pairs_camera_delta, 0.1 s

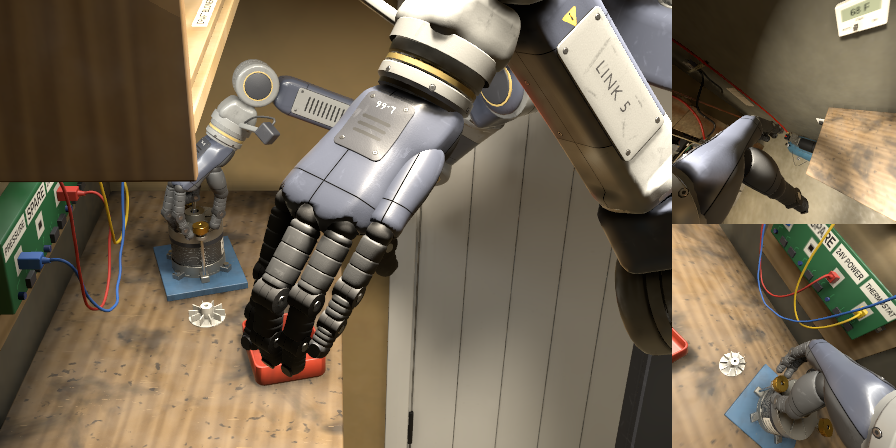R -211 2 1451, 2 87 49, -88 25 -40, 30, tips 14 24 125, 24 69 125, 6 69 125, -9 40 63, -21 39 58. L -5 46 592, -7 84 53, 66 -36 66, 96, tips 15 12 123, 21 -106 124, 4 -106 125, -13 -107 122, -28 -104 102. Base. Camera 1678, 0 -88 -48

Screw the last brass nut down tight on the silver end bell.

R: position x=+0 y=+0 z=+0 rotation rx=-0.6 ry=-24.5 rz=-13.6 grip=-10 thumb thumb_x=+1 thumb_y=+6 thumb_z=+0 index index_x=-1 index_y=-5 index_z=+0 middle middle_x=+0 middle_y=-5 middle_z=+0 ring ring_x=-1 ring_y=+0 ring_z=+4 little little_x=+0 little_y=+1 little_z=+2 | L: position x=+0 y=+0 z=+0 | base forward=+0 left=+0 turn_left=+0.0
